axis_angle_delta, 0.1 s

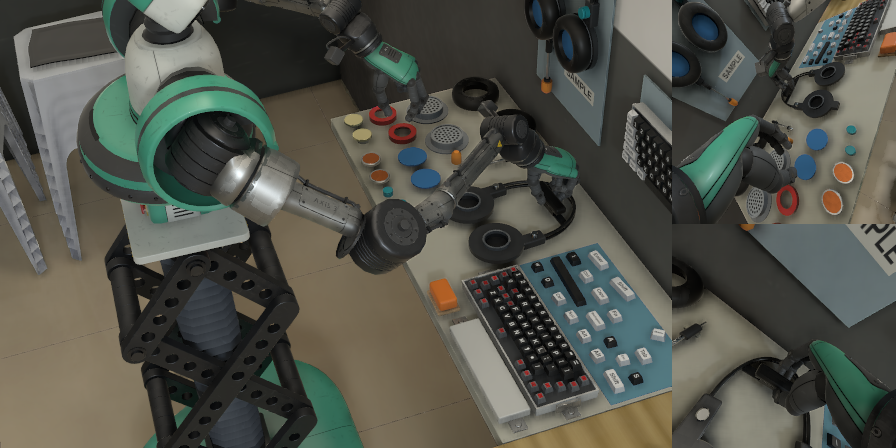R 624 -95 26, 1 0 -100, 100 5 1, 17, tips 15 31 124, 23 62 125, 6 63 125, -10 42 56, -22 42 51. L 414 123 132, 0 1 -100, -82 57 0, 26, tips 15 -26 125, 24 -68 125, 6 -67 125, -10 -40 66, -21 -40 59. Base. Camera -58 -1369 1249, 16 73 -66, 95 -29 -9

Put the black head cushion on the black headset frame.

right position: 0.0 0.0 0.0; rotation: -0.23 0.97 -0.05 0.3; gripper: 0.1; thumb: 0.2 1.6 -0.5; index: -0.1 -0.9 -0.3; middle: 0.0 -0.8 -0.3; ring: 0.0 0.0 0.0; little: 0.1 -0.1 0.1
left position: 0.1 0.0 0.0; rotation: -0.04 1.00 -0.06 0.1; thumb: 0.0 0.0 0.0; index: 0.0 0.0 0.0; middle: 0.0 0.0 0.0; ring: 0.0 -0.1 0.0; little: 0.0 0.0 0.0
base: 0.0 0.0 0.0
